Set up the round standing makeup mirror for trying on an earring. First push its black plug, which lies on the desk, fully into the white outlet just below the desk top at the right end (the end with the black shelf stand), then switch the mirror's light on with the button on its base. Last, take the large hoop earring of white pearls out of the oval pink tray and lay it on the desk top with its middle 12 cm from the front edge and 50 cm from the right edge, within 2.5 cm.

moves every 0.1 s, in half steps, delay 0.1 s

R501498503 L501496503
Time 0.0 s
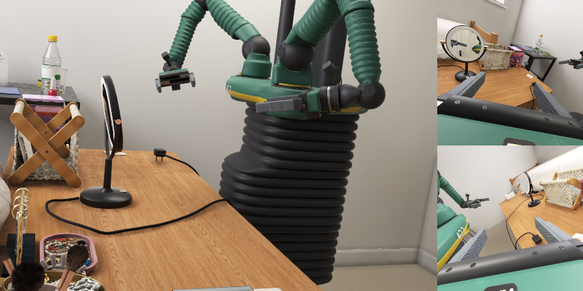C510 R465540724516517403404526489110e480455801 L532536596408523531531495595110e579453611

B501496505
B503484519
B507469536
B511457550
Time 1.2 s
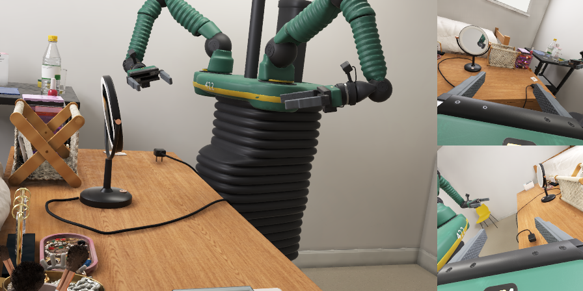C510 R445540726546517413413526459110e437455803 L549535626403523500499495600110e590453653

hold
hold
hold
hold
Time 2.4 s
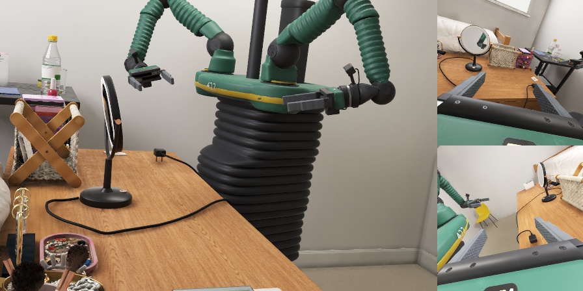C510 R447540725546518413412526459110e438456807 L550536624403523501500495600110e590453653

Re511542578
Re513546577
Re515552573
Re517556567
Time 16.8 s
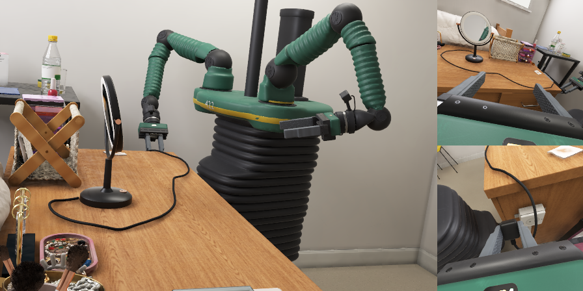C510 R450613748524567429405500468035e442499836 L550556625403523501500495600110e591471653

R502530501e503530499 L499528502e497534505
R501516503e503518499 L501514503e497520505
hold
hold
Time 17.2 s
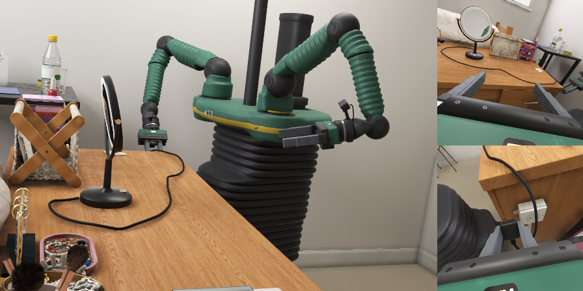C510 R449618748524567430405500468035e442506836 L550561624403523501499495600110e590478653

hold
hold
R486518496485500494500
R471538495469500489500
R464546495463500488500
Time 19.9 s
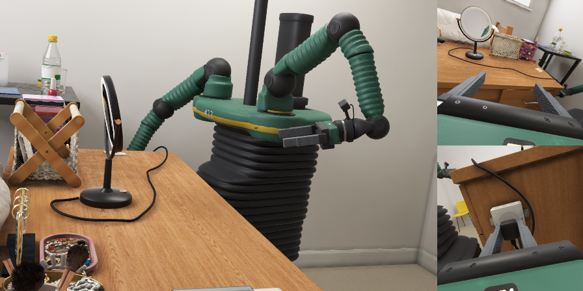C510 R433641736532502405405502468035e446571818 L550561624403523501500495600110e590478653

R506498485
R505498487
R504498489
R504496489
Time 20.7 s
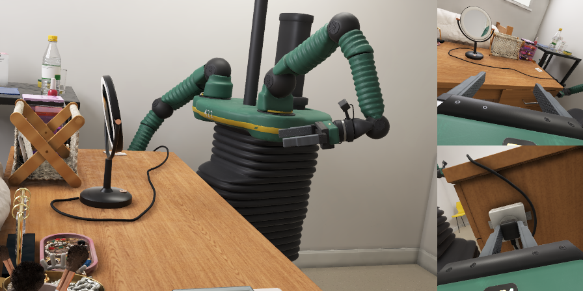C510 R435640731532502405405502468035e445571818 L550561625403523501500495600110e590478653

hold
R503498488
R507498481e504508500
R508498474
R510498471
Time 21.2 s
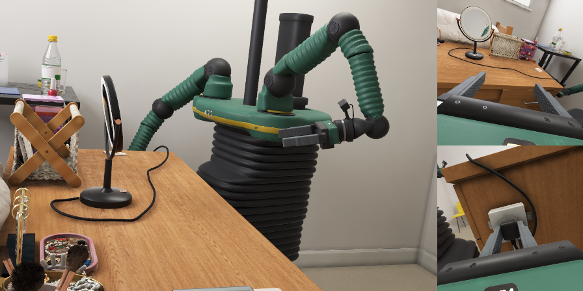C510 R436640729532502405405502468035e445572817 L550560625403523501500495600110e590478653

R509498473
R509498468
R510498467
R511498465
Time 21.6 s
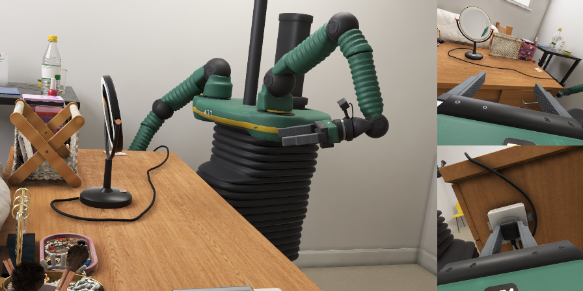C510 R436640728532501405405501468035e445572817 L550560626403523501500495600110e590478653

hold
hold
hold
R504498481
R502498489
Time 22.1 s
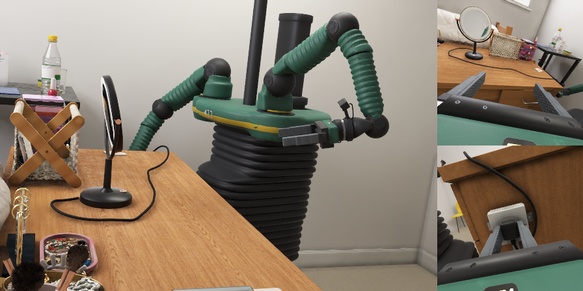C510 R436640727532502405405501468035e445572817 L550560625403523501500495600110e590478653

R499498497
R497498501
R496498502
hold
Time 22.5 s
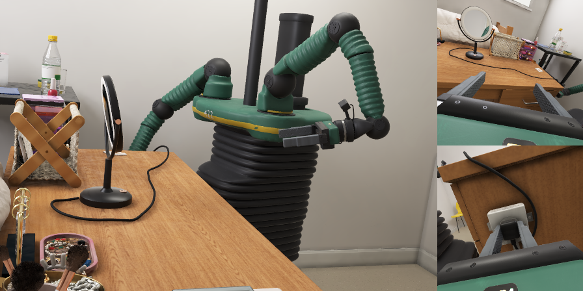C510 R436640727532502405405501468035e445572817 L550561624403523501499495600110e590478653

hold
R496498502500500500525
hold
hold
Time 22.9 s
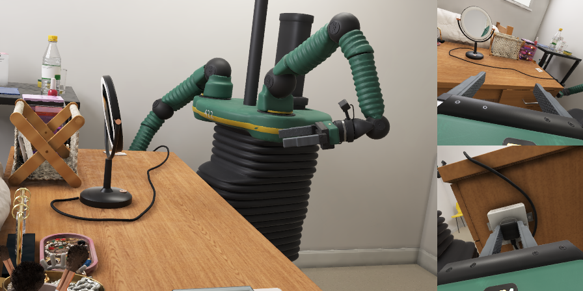C510 R436640727532501405405501468036e445572817 L550561624403523501499495600110e590478653

R501498503
hold
hold
R494498518 L478502506499500497460
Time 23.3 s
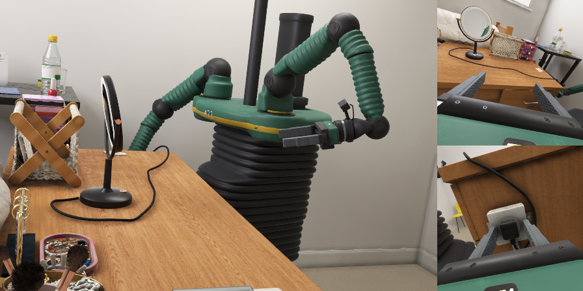C510 R436640728532502405405501468060e445572817 L550561624403523501500495600110e590478653

R485496547 L437508510499500490460
R479494569 L405514512499498486460
R484494576 L395514513500498484460
R500494583 L395514511500500484460
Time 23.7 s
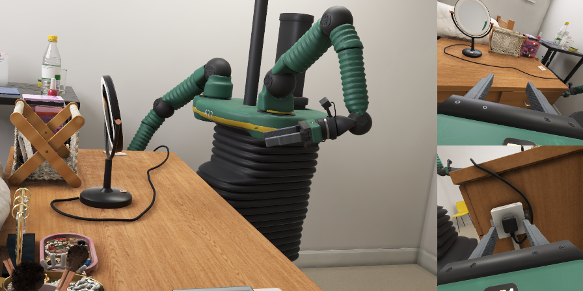C510 R433640738532502405405502468060e446571819 L536563626404529500498495600067e584473654

R519494594 L397516507498500483460
R536496602 L399516504497498485460
R545498602 L399514504497498485469
R547498603 L399514504500498484500
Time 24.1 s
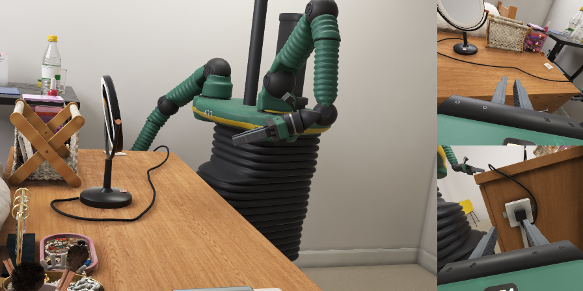C510 R437639758531502405405502469060e450568828 L514567627408540499498496600010e573467655

R545496602 L398516506500498484500
R537496579 L396516509497498485500
R521498540 L397514514497498485500
L399514518498498483500
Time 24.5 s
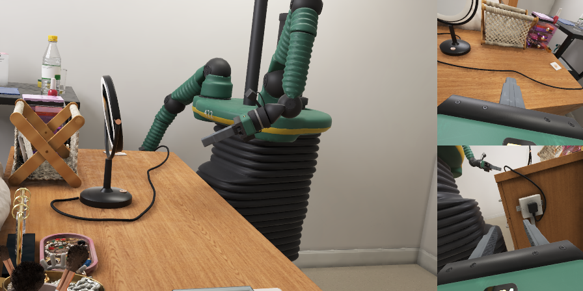C510 R446639776531502405405502469060e456567836 L492571629413550498497498600000e561464656

L401514524500498484500
L403514532499498486500
L407514541497498485500
L410514547497498485500
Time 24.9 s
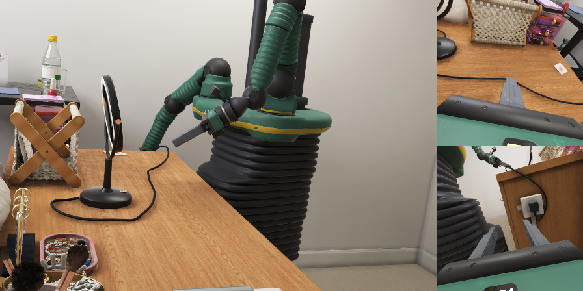C510 R446639776532502405405502468060e456567836 L471575636420560498496498600000e549462658

L410512552499498486500
L431508543499498490500
L468502523
hold
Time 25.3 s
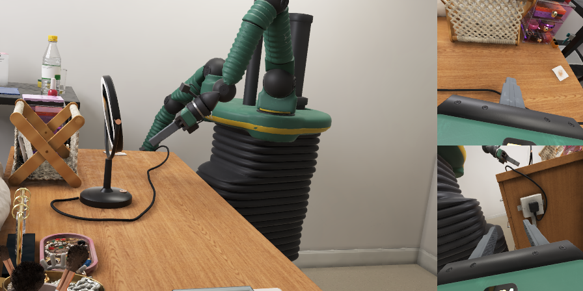C510 R446640776532501405405502468060e456567836 L455578645426567496495500600000e537461661

hold
hold
hold
hold
R503496499e507502504 L503494499
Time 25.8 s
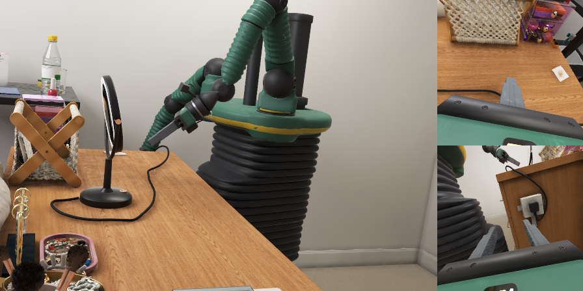C510 R446639776532501405405502468060e456567836 L455578645426567496495500600000e536461662

hold
hold
hold
hold
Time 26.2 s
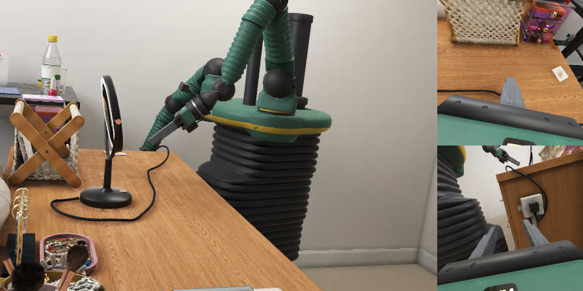C510 R446639776532501405405502468060e457567836 L455578645426567496495500600000e536461662

B500501499
B500506497
B500513494
B500520491
B499527488
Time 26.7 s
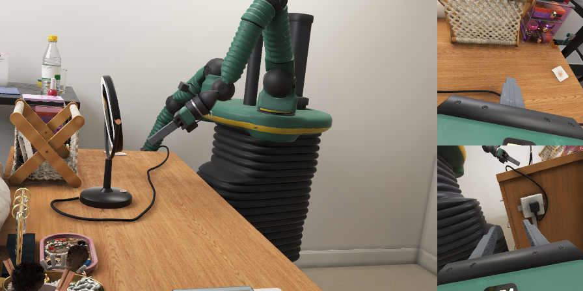C510 R447640775531501405405502469060e459567835 L455577645426567496496500600000e537461660

B499534485
B500540482
B500545479
B500550477
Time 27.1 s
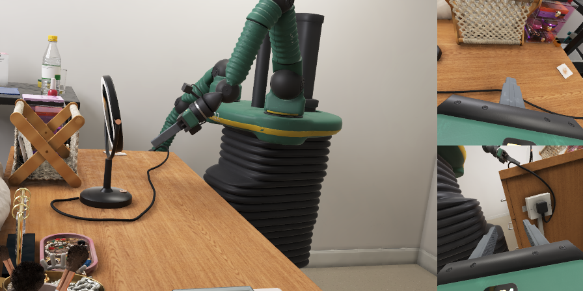C510 R456639767527501404404502473060e471567827 L459577636425567500500500600000e540461648

B500555475
B500559473
B500563471
B501566469
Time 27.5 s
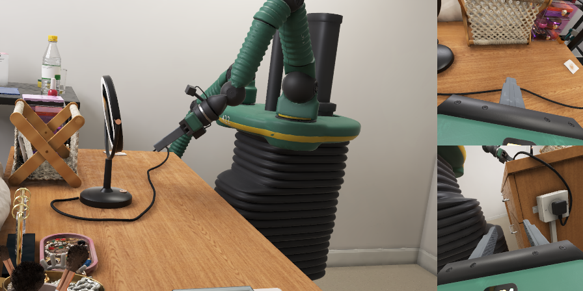C510 R470639753519501402402502481060e489567812 L463578623426567505507500600000e545461628

B501569468
B500571468
B500572467
B501572467
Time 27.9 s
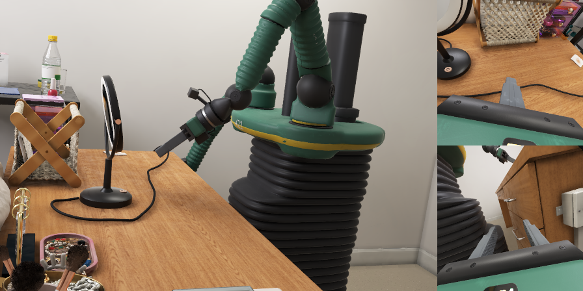C510 R486639734510501400400502490060e511567791 L466578605427567513517500599000e549461603

B501572467
B500571467
B500570468
B501568469
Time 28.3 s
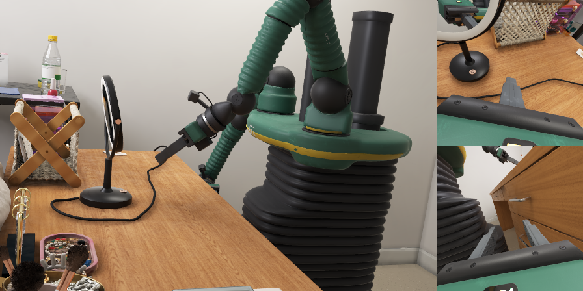C510 R501639713500501400400502500060e531567767 L468578586428567520527500596000e550461576

B501565470
B500561472
B500557474
R502498501 B500552476
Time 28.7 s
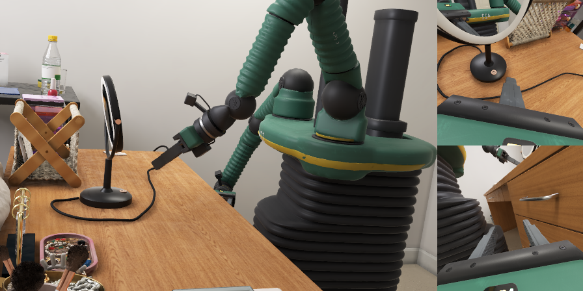C510 R513639692490502400400502510060e547567743 L468578569430567527536500593000e549461552

B500547478
B500542480
B500537483
B500530486
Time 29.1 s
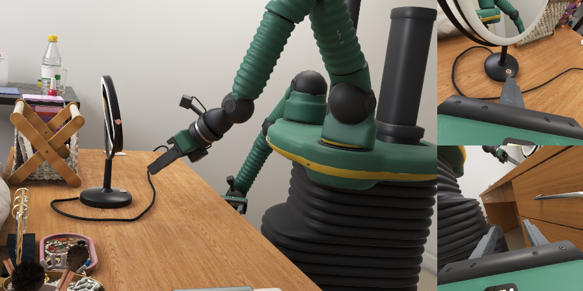C510 R520639676484502401401501516060e558567725 L467578556432567531542500591000e546461534

B499523489
B499517493
B500510496
hold
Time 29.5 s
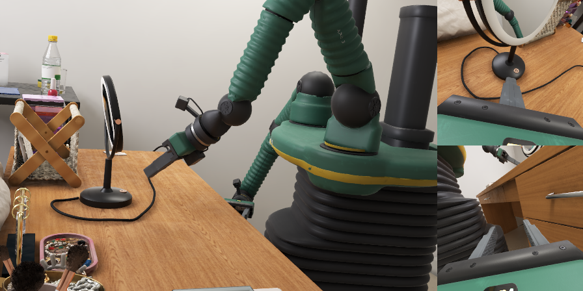C510 R524639668480502402402501520060e563567715 L466578550433567534545500589000e545461525

hold
hold
hold
hold
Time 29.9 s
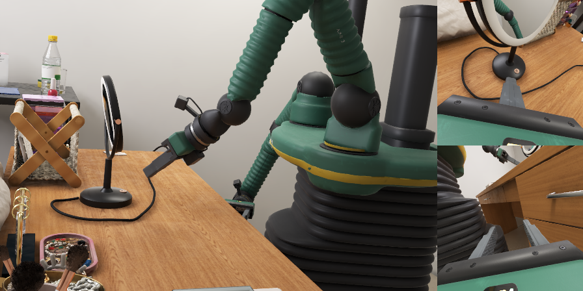C510 R524639668480501402402502520060e563567714 L466578550434567534545500589000e545461524

hold
L477510519
L452522539
L439528550
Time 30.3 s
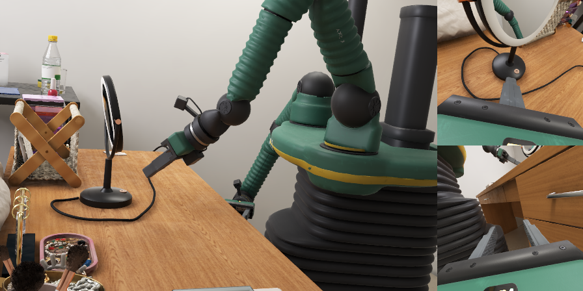C510 R524639667480501402402501520060e563567714 L465578551433567534545500589000e543462524

L440526548500498500500
L449526544
L459526534
L475526520
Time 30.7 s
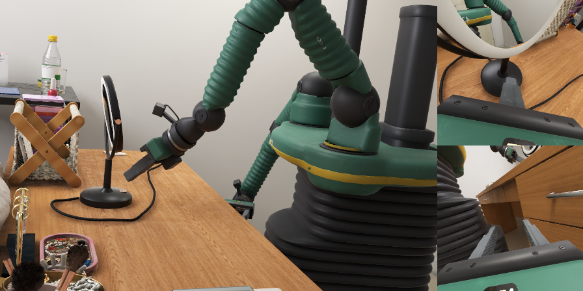C510 R524639667480501402402502520060e563567714 L452585562434567534545500589000e531469529

L490526506
L501520498
L503514499
L501512498
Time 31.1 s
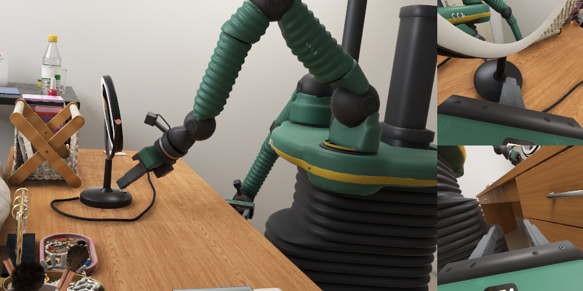C510 R524639668480501402402502520060e563567714 L449591565434567533545500589000e525474531

L502512497
L504508498
hold
hold
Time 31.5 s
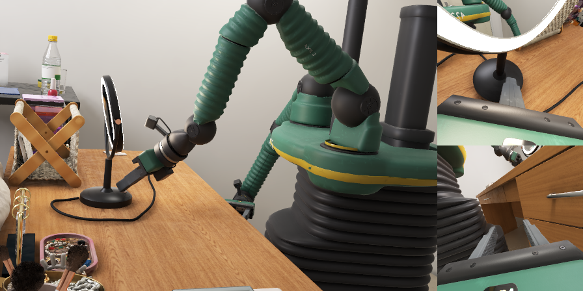C510 R524639668480501402402501520060e563567714 L449592565433566533545500589000e524475531

L514484492
L527462481500498496514
L530452469498492492500
L532462456496484486500
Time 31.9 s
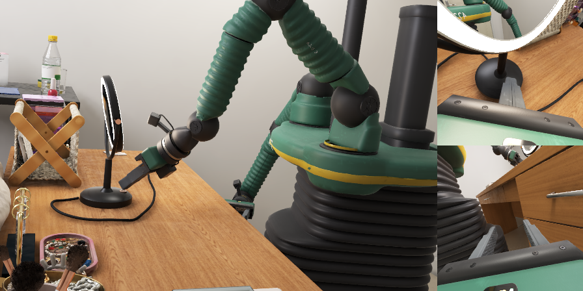C510 R523640667480501402402502520060e563567714 L451589563433567533544500590006e527472530

L529478450497476482500
L525492445497472477500
L521496443495470476500
L522496441495470476500e517480526
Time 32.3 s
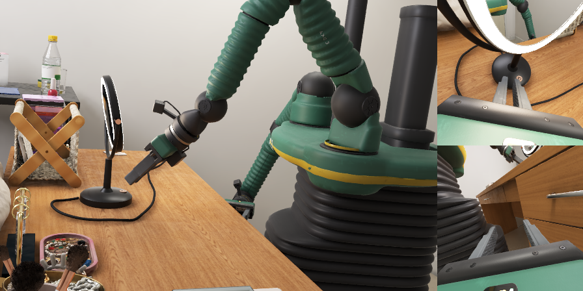C510 R524639668480501402402502520060e563567714 L457584553438576521529497596014e536464533

L524496442496470475500e515484518
L524496442498470476500
L523496440498468476500
L524496438500468477500e512498479
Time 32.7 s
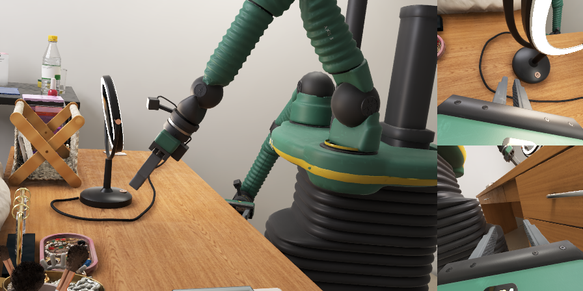C510 R524639668480501402402502520060e563567714 L461584541449586506507497600014e540460535

L523494440500468479500e508502479
L520496438499466481500e503504483
L517498438499464486500e498508483
L514498436500464488500
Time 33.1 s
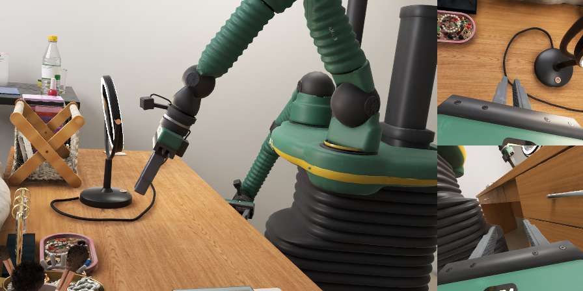C510 R524639667480501402402502520060e563567714 L465583528463593496483498599014e541460531

L509498436501462491500
L505500436499462495500
L500500436497462498500
L496500435496462502500
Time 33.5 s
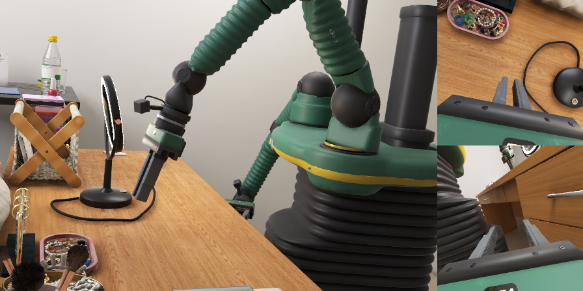C510 R524639667480501402402502520060e563567714 L467584515472595487457500590014e540462528

L495502437495462504500
L494502439494462506500
L491500439492464507500
L494502439491464508500
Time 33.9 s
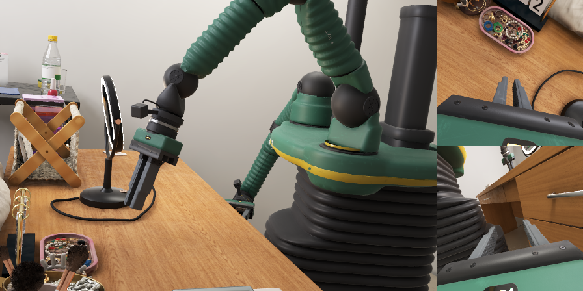C510 R524639667480501402402502520060e563567714 L465584502475594476434501575014e536464530

L494502439488464509500
L494500439488464509500
L495500441486464508500
L495500441485464510500
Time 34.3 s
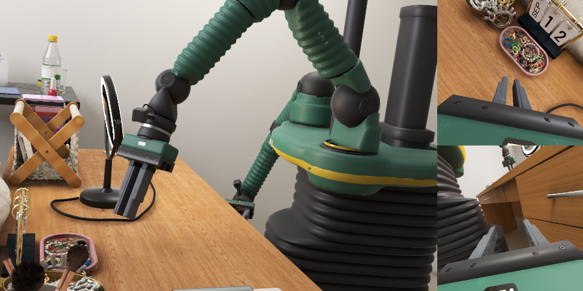C510 R524639667480501402402502520060e563567714 L463585490477590463416501555014e530468533

L495500441483466509500
L495500441484466507500
L497500441483466506500
L497500445484468504500e461544524
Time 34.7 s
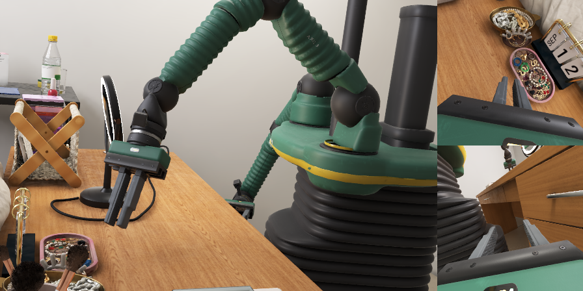C510 R524639668480501402402502520060e563567714 L462586477483585449405500531014e523474538

L498500467489480503500e474530517
hold
L504498498
hold
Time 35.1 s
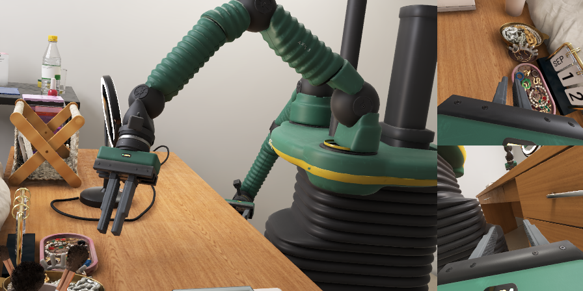C510 R524639668480501402402502520060e563567714 L461586470490580441401500516014e518479541

hold
L501498498
L488502500
L465510505
